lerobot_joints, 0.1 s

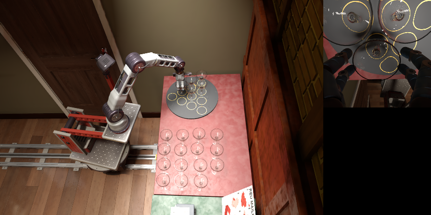R joints -48 34 96 0 50 126, 699 437 119, 0 0 -100, 21 -98 0, 90, tips 19 -54 147, 18 52 147, -18 51 147, -18 -54 147. Torso joints 312. Base. Camera 1168 -876 1852, -27 50 -82, 95 28 -13
{"j1.pos": -48.4, "j2.pos": 34.1, "j3.pos": 95.8, "j4.pos": -0.2, "j5.pos": 50.1, "j6.pos": 126.2, "grip.pos": 71, "thumb_x.pos": 18.8, "thumb_y.pos": -53.8, "thumb_z.pos": 146.6, "index_x.pos": 18.4, "index_y.pos": 51.8, "index_z.pos": 146.8, "middle_x.pos": -18.4, "middle_y.pos": 51.0, "middle_z.pos": 146.7, "ring_x.pos": -18.4, "ring_y.pos": -53.7, "ring_z.pos": 146.8, "t1.pos": 312.2, "forward.pos": 0.0, "left.pos": 0.0, "turn_left.pos": 0.0}

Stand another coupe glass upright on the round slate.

{"j1.pos": -48.4, "j2.pos": 33.8, "j3.pos": 95.7, "j4.pos": -0.2, "j5.pos": 50.7, "j6.pos": 126.2, "grip.pos": 86, "thumb_x.pos": 18.8, "thumb_y.pos": -63.8, "thumb_z.pos": 146.6, "index_x.pos": 18.4, "index_y.pos": 63.2, "index_z.pos": 146.8, "middle_x.pos": -18.4, "middle_y.pos": 63.0, "middle_z.pos": 146.7, "ring_x.pos": -18.4, "ring_y.pos": -63.7, "ring_z.pos": 146.8, "t1.pos": 312.2, "forward.pos": 0.0, "left.pos": -0.1, "turn_left.pos": 0.0}
